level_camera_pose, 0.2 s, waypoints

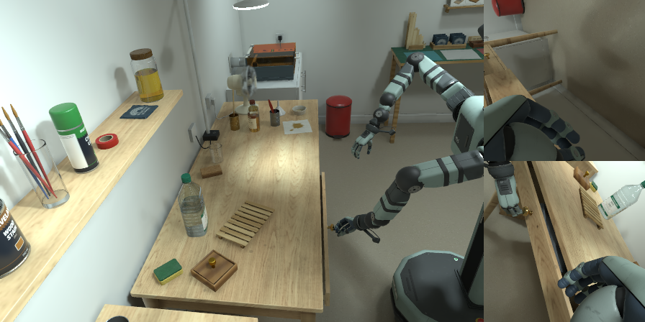R 487 964 1448, 0 100 0, -91 0 -42, 52, tips 12 7 105, 18 72 106, 3 72 105, -11 73 102. L 315 1174 1145, -75 66 -4, -13 -21 -97, 3, tips 13 -31 104, 18 -47 105, 4 -47 105, -10 -47 102. Base. Camera 1858, -6 54 84, 99 10 0
R622741612500600500409500458052t500500500i500500500m500500500r500500500 L579794536425566496487479403003t500500500i500500500m500500500r500500500 B500500500

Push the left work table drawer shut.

Rm500501500 L573793537425566496487479403003r499497501
